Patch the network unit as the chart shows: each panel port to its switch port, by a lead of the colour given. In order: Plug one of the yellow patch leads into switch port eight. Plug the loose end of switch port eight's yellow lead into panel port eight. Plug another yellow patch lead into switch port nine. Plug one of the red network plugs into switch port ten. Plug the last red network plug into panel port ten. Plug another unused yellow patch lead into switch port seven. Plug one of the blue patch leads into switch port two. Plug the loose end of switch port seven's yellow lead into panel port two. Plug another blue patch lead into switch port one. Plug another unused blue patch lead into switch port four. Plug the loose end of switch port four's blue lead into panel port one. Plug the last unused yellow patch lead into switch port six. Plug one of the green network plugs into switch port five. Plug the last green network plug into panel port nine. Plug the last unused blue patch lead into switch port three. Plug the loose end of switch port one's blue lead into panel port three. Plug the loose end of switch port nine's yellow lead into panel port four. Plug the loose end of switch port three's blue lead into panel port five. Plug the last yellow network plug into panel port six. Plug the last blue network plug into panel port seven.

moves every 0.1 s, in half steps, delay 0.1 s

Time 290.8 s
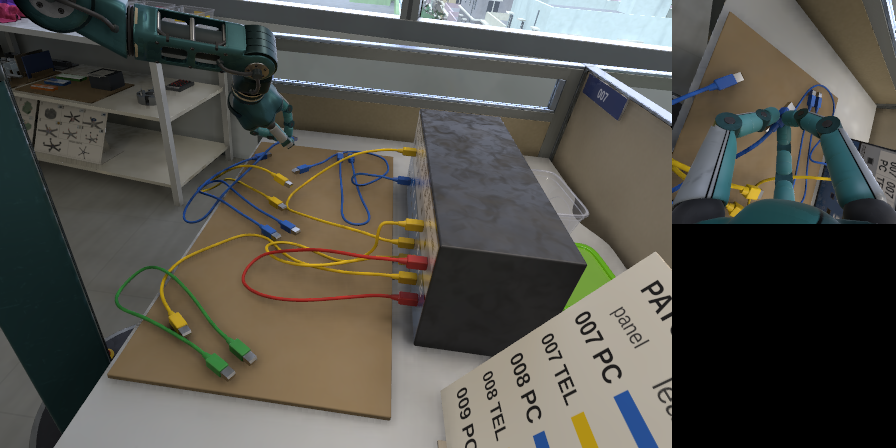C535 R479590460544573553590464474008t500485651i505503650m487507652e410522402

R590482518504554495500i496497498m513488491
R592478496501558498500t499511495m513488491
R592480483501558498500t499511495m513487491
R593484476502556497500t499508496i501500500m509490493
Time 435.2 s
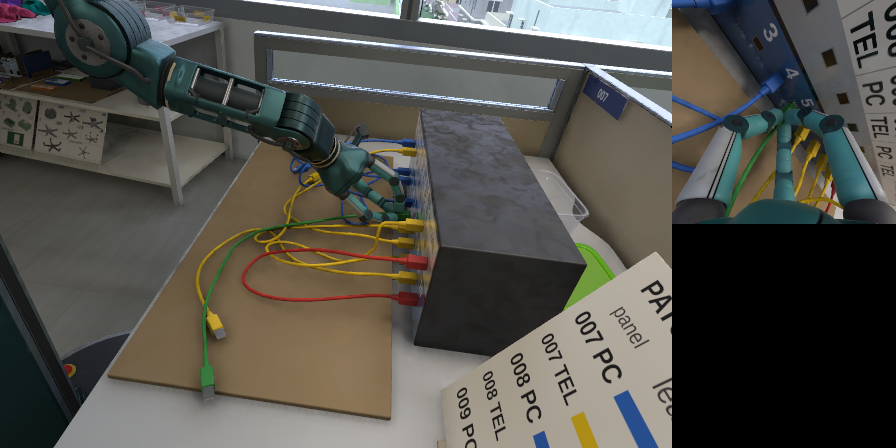C535 R529598403580560491520460410005t500490652i509505650m489506653e426533393

R524498499
R524496499
R524494499
hold
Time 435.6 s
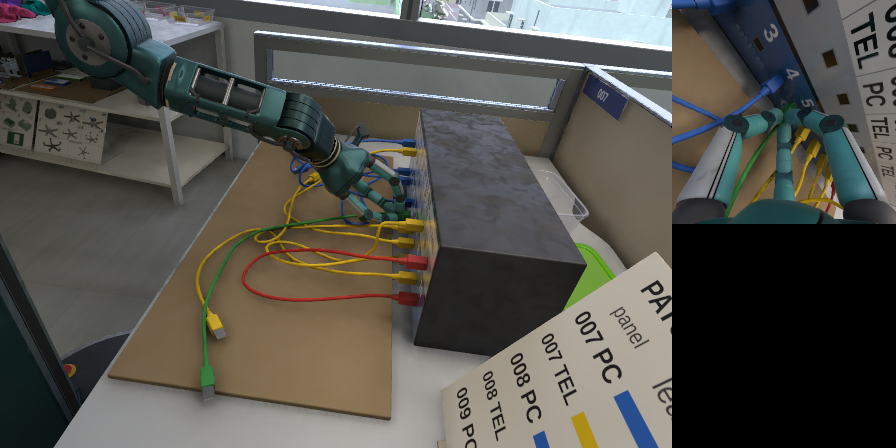C535 R529598403580560491520460410005t500490653i509505651m489506653e426533394

hold
hold
hold
hold
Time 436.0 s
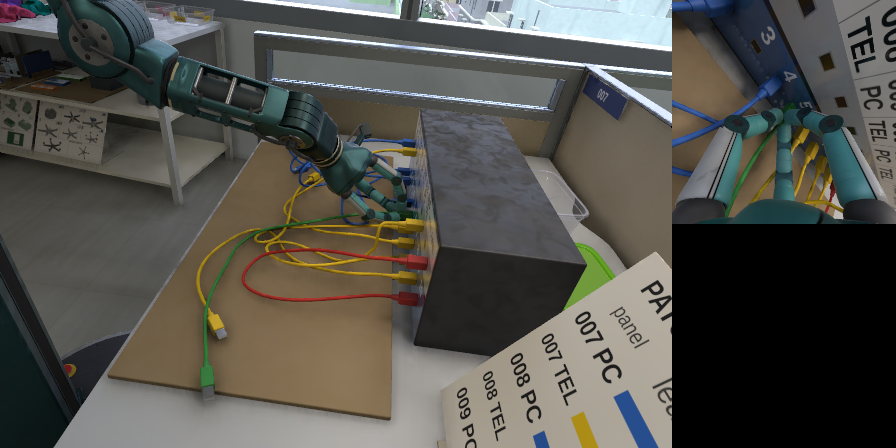C535 R530598403580560491520460411005t500490653i508505651m489506653e427533394

R511500499
R504502498
R501504498
R500504500t500507497i496498498
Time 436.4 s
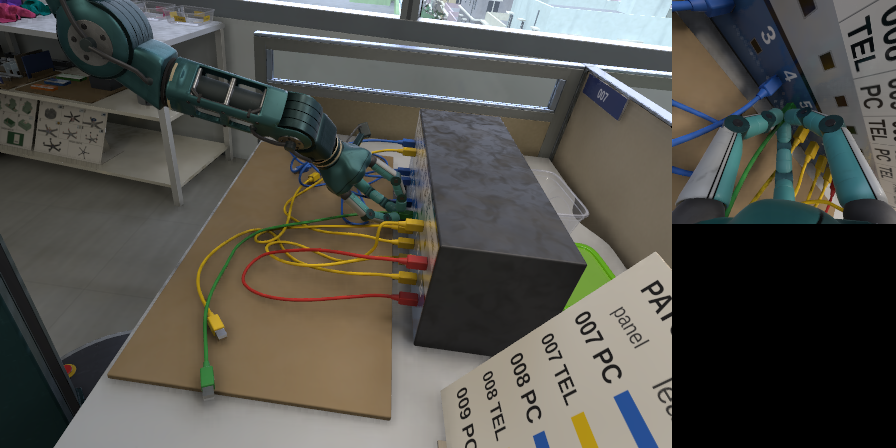C535 R530598403580559491520460411005t500490653i508505651m489506653e426533394

Rt500503498i499499499m506497497
Rt500497499i503502501m500500499
Rt500493499i506504501m496502499
R500502500t500493500i507504502m496503500
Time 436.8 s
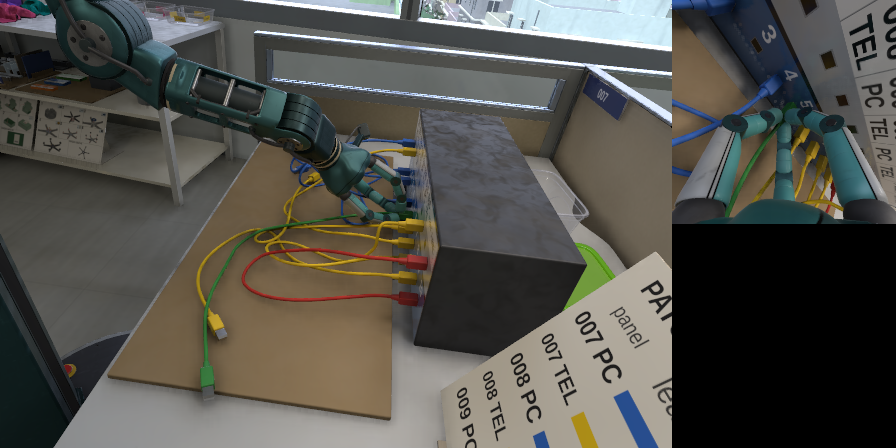C535 R530598403580559491519460411008t500488652i510506651m488507653e426533394

Ri505503501m496503500
hold
R497498500
R492496501t500497500i502501500m496502500
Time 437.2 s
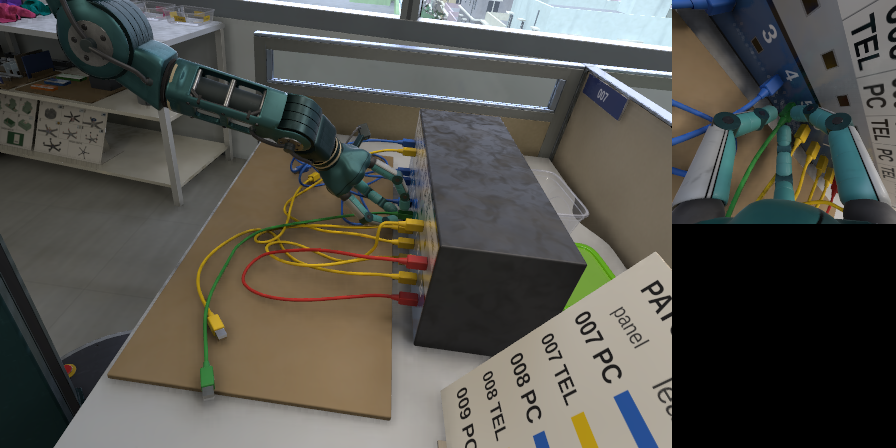C535 R530599403580559491519460411019t500482652i516509652m485509652e426533394

R483490502m496502500
R478482503t500498500m496502500
R472462503
R469446504m500500501
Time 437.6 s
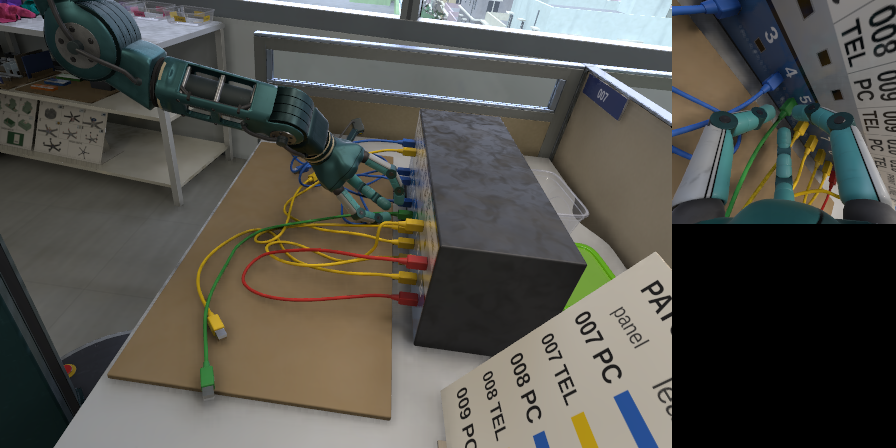C535 R526595403580559491520460411025t500479652i517510652m481511652e422534394

R478450503m501499500
R486464502
R496482502
R500494500
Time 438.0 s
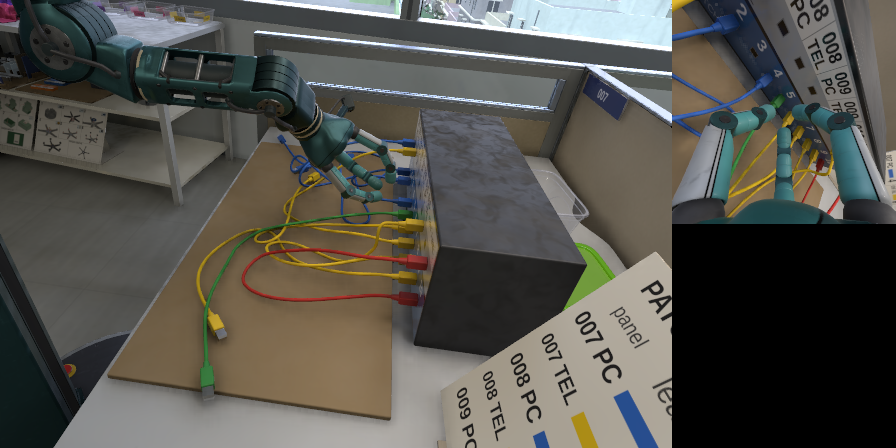C535 R522586404580559491520460411025t500479652i517510652m482511652e414535394

R502498501
R500498500
hold
hold
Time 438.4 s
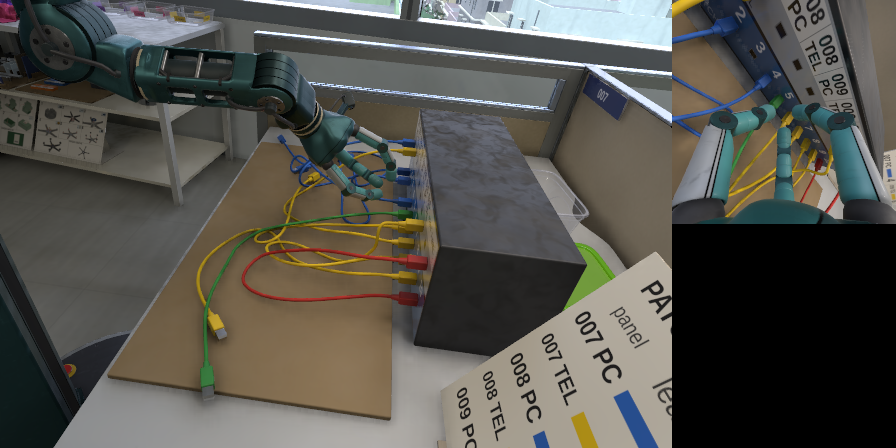C535 R522585404580559491519460411025t500479652i517510652m482511652e414535394

R490488484500506500500
R477476464500510500500
R462462445500518500500
R450452430500524503500
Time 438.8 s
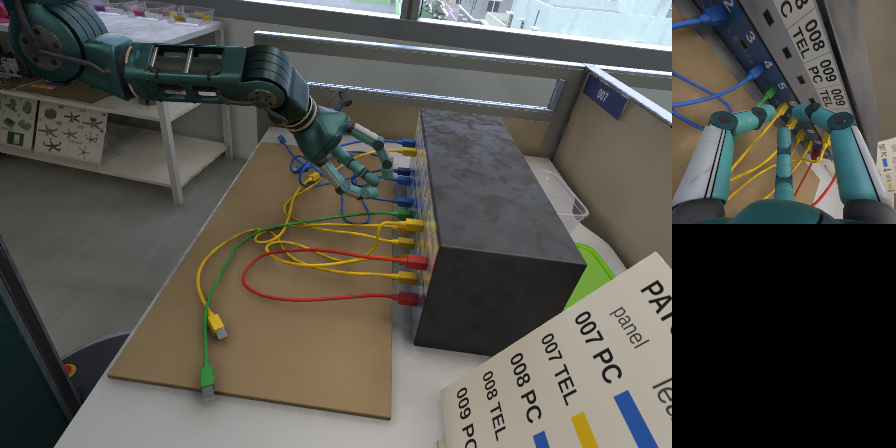C535 R519582399580559487515460410025t500479652i517510652m482511652e411535394

R444452420502528504500
R440462417502530504500
R439478416503534505500
R437490415505538507500
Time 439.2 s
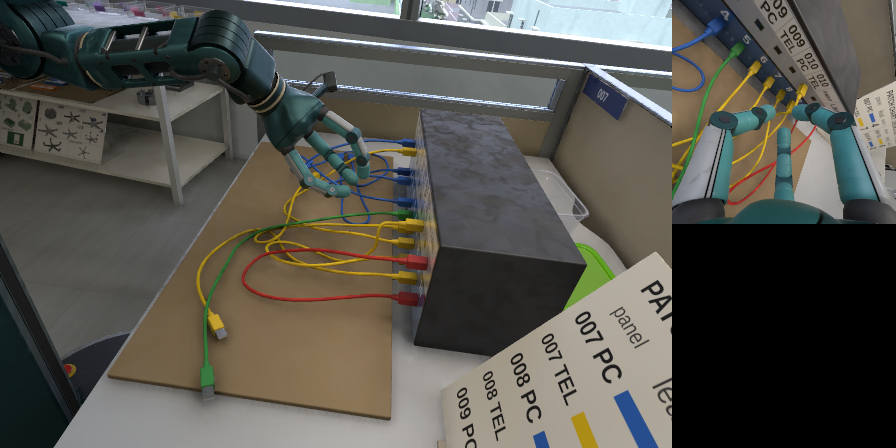C535 R506573381574562472497462408025t500479652i517510652m482511652e400535395

R436506416505540509500
R435518418507542511500
R435528418508542509500
R436534419508544509500
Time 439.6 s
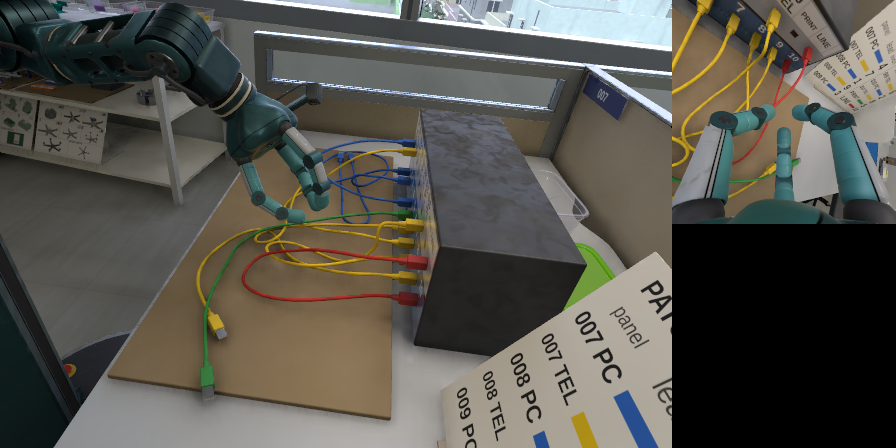C535 R492575363559568456473466410025t500479652i517510652m482511652e394535399

R437538422510546510500
R437538422510548510500
R435540424510548510500
R439540426510546510500
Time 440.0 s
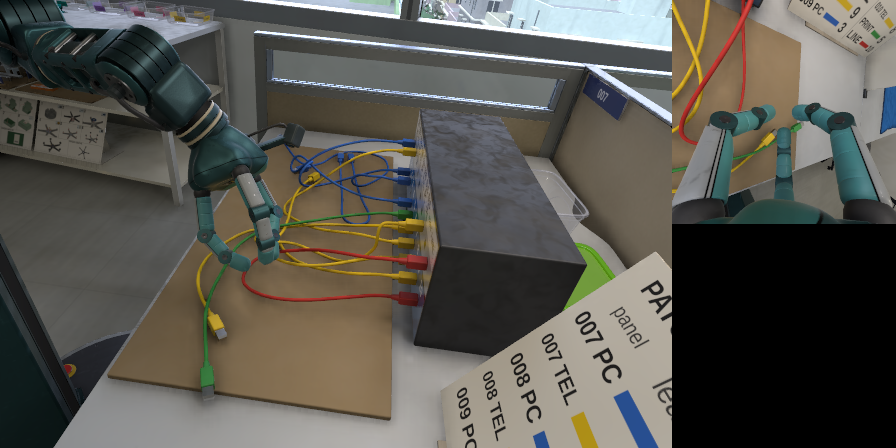C535 R478583346537575446447470421025t500479652i517510652m482511652e394534402

R447534438508540509500
R460526453508532506500
R474516472505520504500
R487508484500510503500
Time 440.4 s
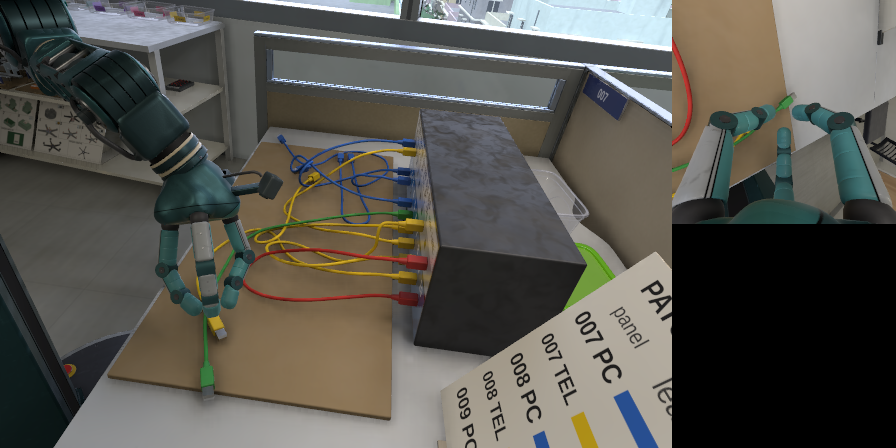C535 R467590333518581444429471436025t500479652i517510652m482511652e398535402

R494504495499504502500
R498500499500502500500
hold
hold
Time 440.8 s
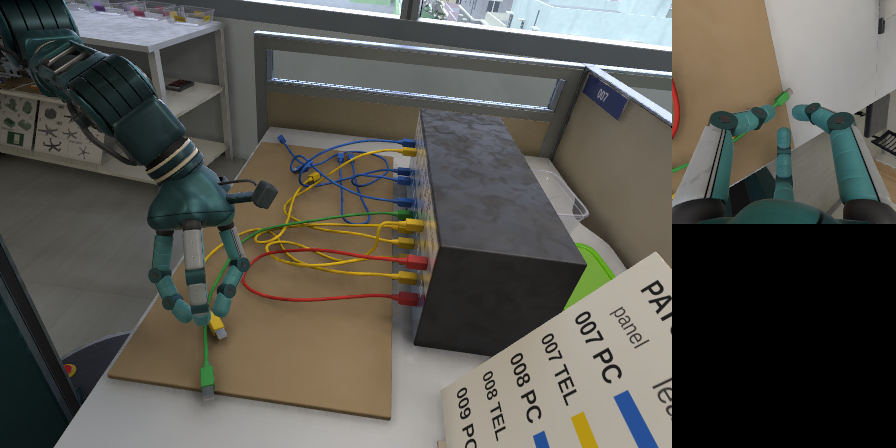C535 R466590332516581443427471438025t500479652i517510652m482511652e398535401

hold
R503524477500496500500
R505550455502494501500
R506554457
R508548468
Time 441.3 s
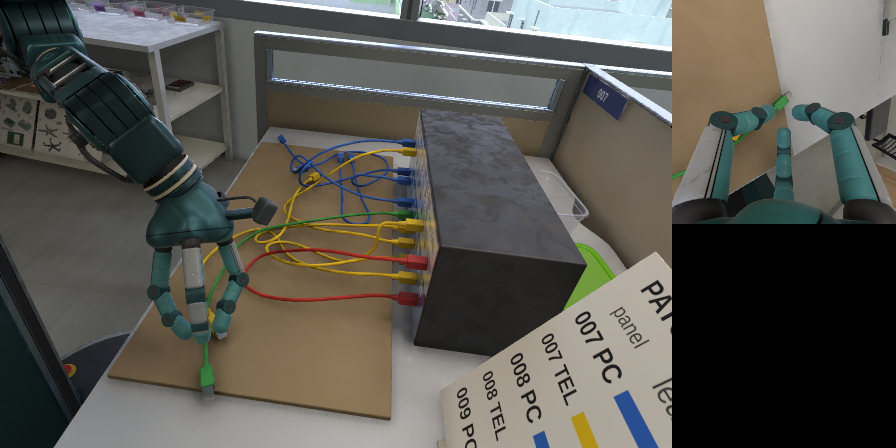C535 R466596328517581444429471436025t500479652i517510652m482511652e402535398

R505542481
R503534490
R501518496
R497510500t500501501i498499500m502499501
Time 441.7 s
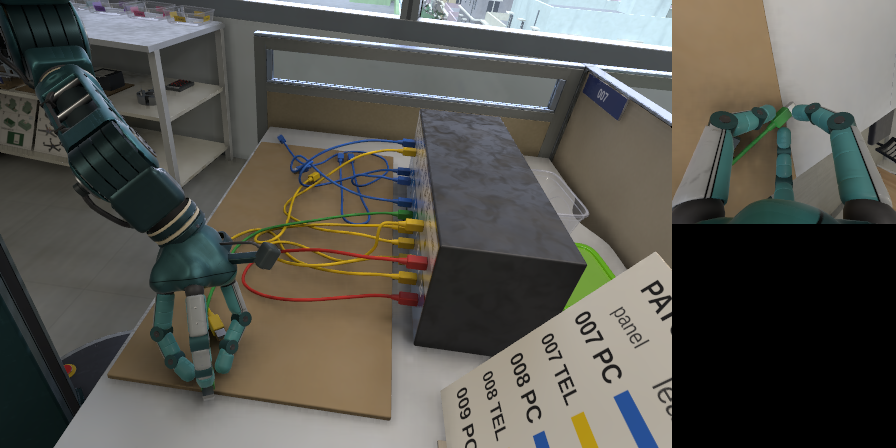C535 R468604322517581444429471436023t500481652i517510652m482510652e406536393

Rt500503501i496497500m503498501
hold
R498510499500500503500t500504500i495497500m505497500
Rt500504500i495497500m505497500
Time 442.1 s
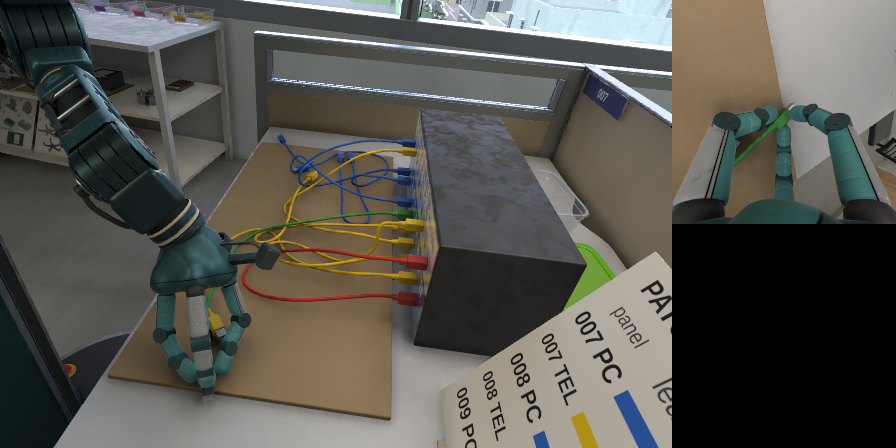C535 R468605323518581444429471436018t500483652i514508653m484509653e406535393

Rt500499500i495497500m500500499
Ri495497500m499500500
Ri495497500
Rt500503499i496497497m505497498
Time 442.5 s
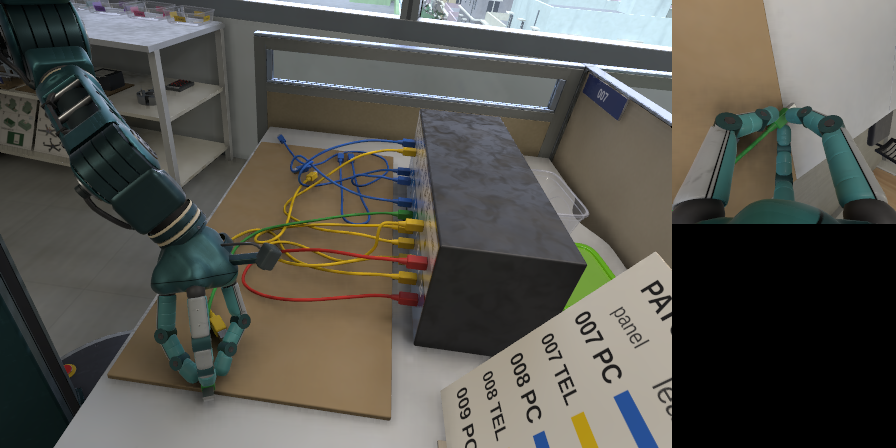C535 R468605322517581444429470436013t500484652i510506653m485509653e406536393

R498510503502500501500t500506498i492496495m509495496
R498510503
hold
R498510503
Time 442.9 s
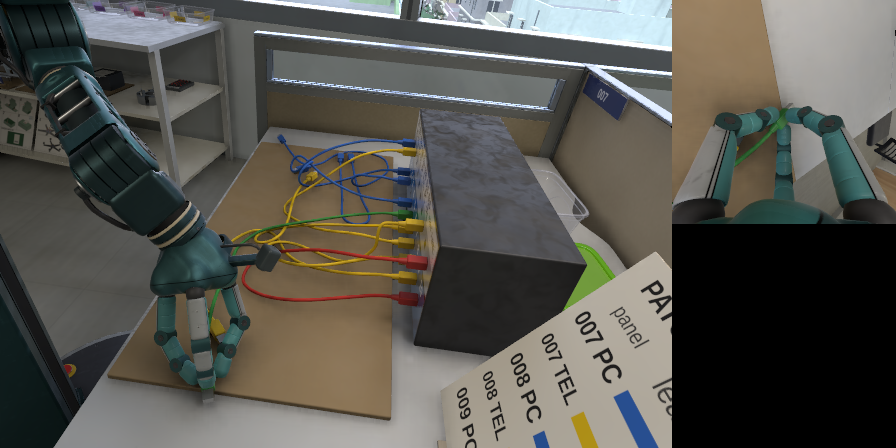C535 R468605322518580443429470436012t500484652i510506653m486508652e406536393

hold
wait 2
R498504503
R498496503
R499490502t500506498i491495495m508496496
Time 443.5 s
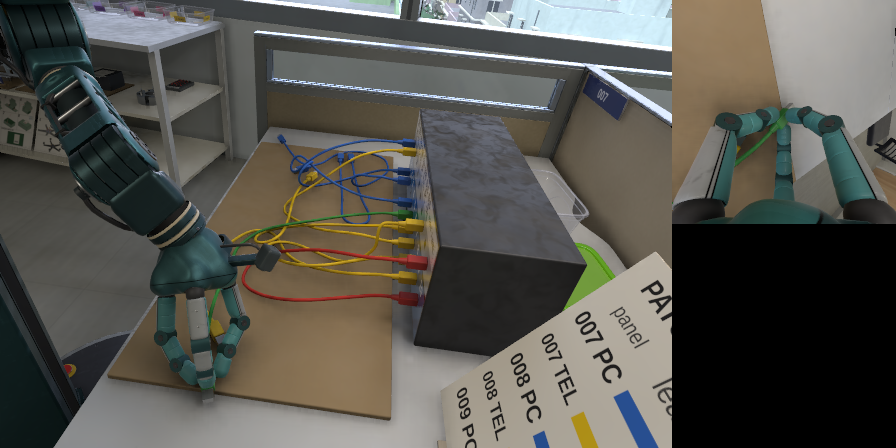C535 R468605322517580443429470436012t500484652i510506653m486508652e406536393

R500484503t500507497m509495496
R502480501t500509496i495497497m510494495
R500480503500498500500i497498499m511494494
R502476501i498498499
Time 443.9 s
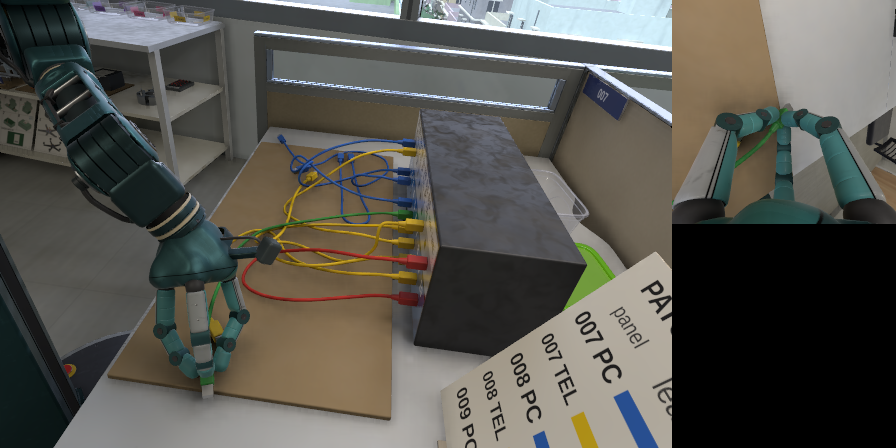C535 R468602322517581444429470436008t500484652i505503650m487508652e406536394

R502470504498496499500m510493494
R504464511497490498500
R507458521494482498500t500509496m510492494
R511454534492472497500i498499499m510492494
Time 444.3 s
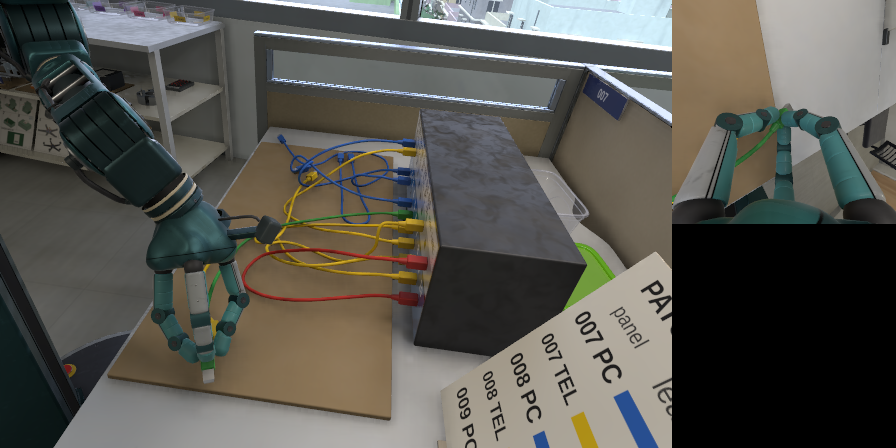C535 R469595324520580444432470433007t500485652i505503650m487507652e404536396

R517452546489462494500t500509495m510492494
R521448557489454491500t500511495i497498498m511491493
R526442564487448490500t500512494i496497497m513490492
R532444566489446491500t500513494i495496497m514489491
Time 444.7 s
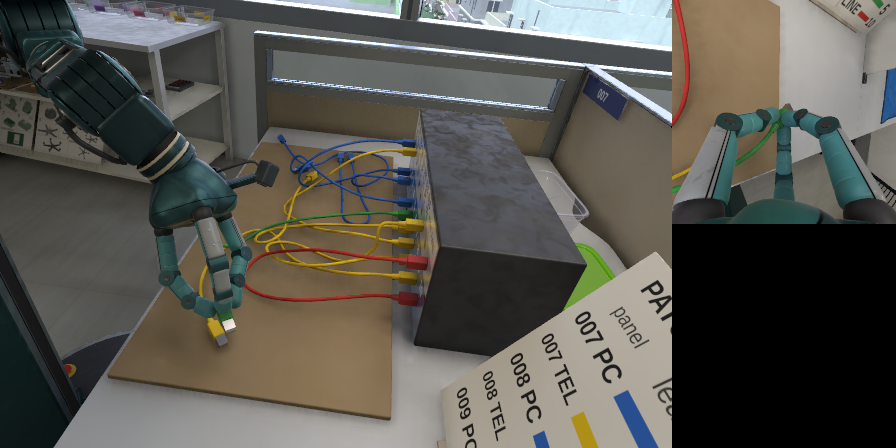C535 R472585333538575446450468420007t500485652i505503650m487507652e400535401

R541450568492444494500m514488491
R549456567497442495500t499513493m514488490
R556462567500442497500t499512493i496497497m514488490
R563466565501444498500t499512493i496497497m513488490
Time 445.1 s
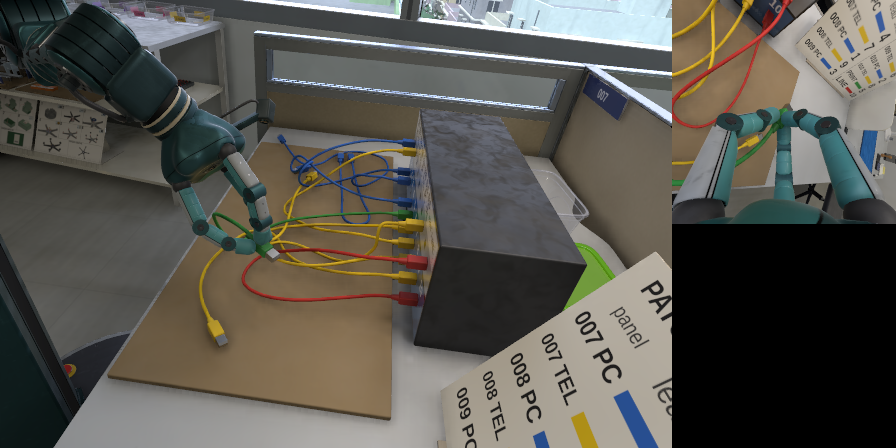C535 R481573349561569462484464408007t500485652i505503650m487507652e398535402

R571472561501446498500t499512494i496497498m513488491
R589492539500460500500t499512494i496497498m513487491
R606512515502476501500t499513494i497497498m513487491
R612528500503488500500t499513493m513487491
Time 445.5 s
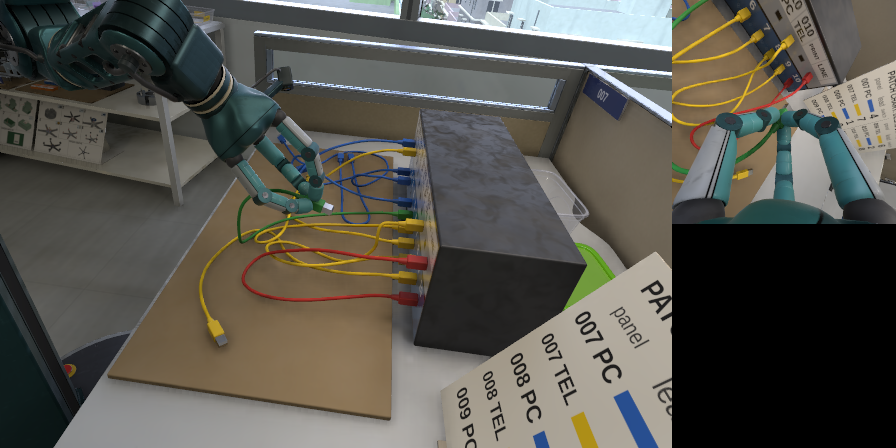C535 R497568361571569487518464409007t500485652i504503650m487507652e408536392

R607536493503494500500i497498499m513487491
R583542494500496500500t499513494i498498499m513487491
R555544495t499513494i498498499m513487491
R529534495t499513493i497498498m513487490
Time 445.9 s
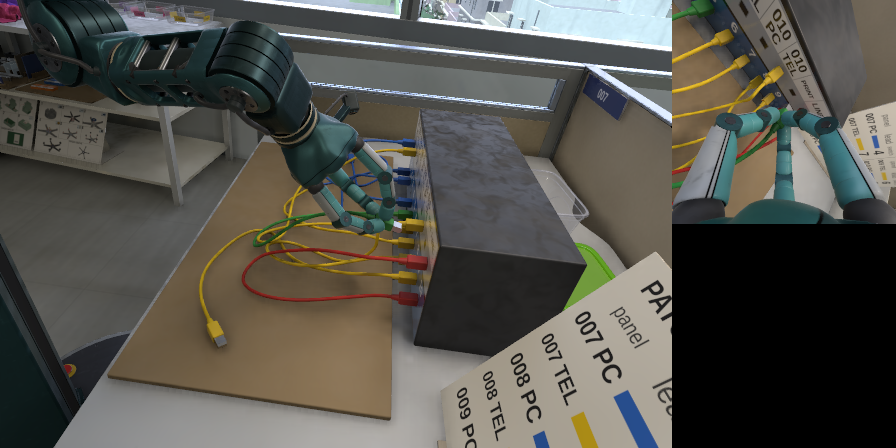C535 R519575362572569493525465410007t500485652i505503651m487507652e424533383

R512520497t499513493m513486491
R504508498t499511494i499499499m510488492
R501502498t499509496i500499500m508489494
Rt499509496m509489494
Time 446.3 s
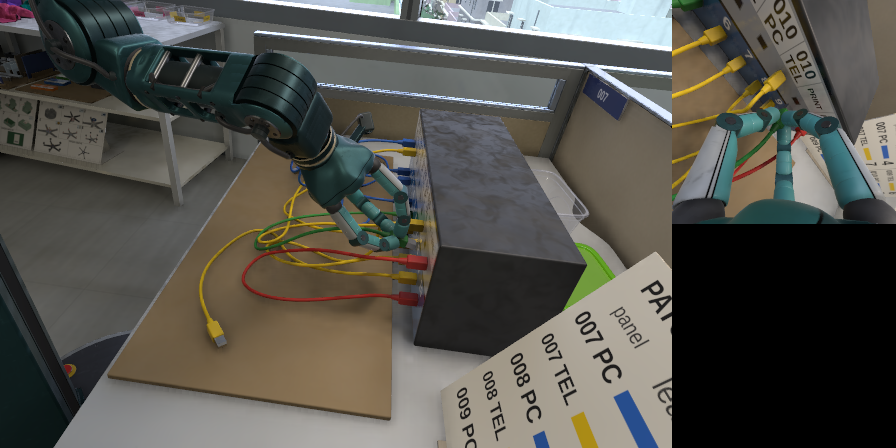C535 R523581361572569492524464410007t500485652i505503650m487507652e428532382

Rt499510495m509489493
Rt499511495m509489494
Rt499511495m509489494
Rt499510495m509489494
